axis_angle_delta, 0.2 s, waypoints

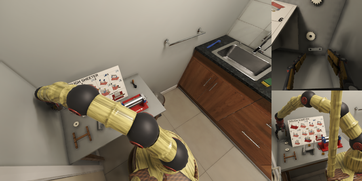R 609 607 949, 31 14 -94, -41 91 0, 85. Base. Camera 47 178 1732, 54 -18 -82, -31 -95 1

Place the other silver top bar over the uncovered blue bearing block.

position: 1.2 0.3 -1.9; rotation: 0.64 -0.76 0.12 0.8
